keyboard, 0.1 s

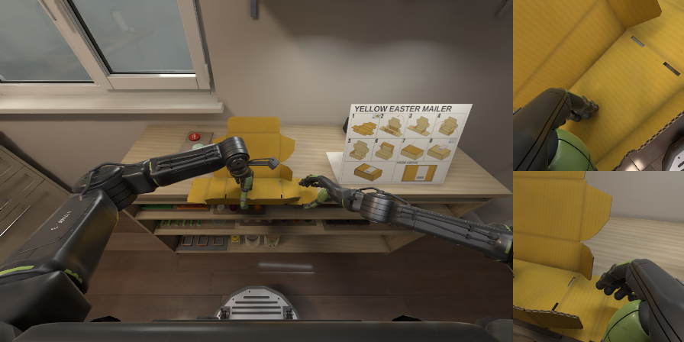R 172 515 343, -62 78 11, 0 -14 99, 75, tips 15 2 124, 21 92 125, 4 92 126, -13 92 122, -27 93 108. L -37 519 342, -5 92 -39, -14 -40 -91, 96, tips 15 11 123, 21 -104 125, 4 -102 126, -12 -105 122, -28 -102 103. Base. Head 0 49. Camera 1408, 0 75 66, 100 0 0

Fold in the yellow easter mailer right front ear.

R> a9 f2 w1 i1 e2 L> middle 0 -1 -1
